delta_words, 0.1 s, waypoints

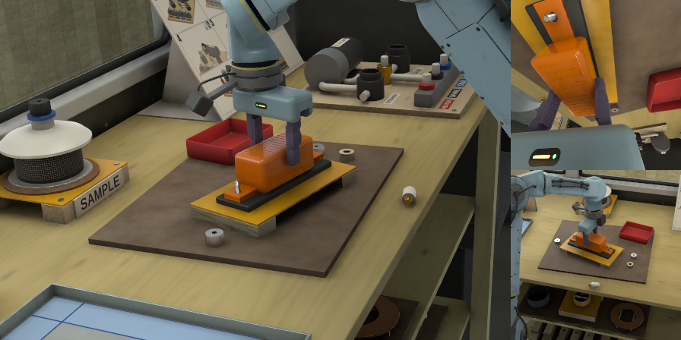R -17 392 1043, 0 100 0, -77 -1 64, 51. Camera 1331, -2 38 93, 100 6 0

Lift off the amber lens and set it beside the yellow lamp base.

R up 11 ccw 1 close 5
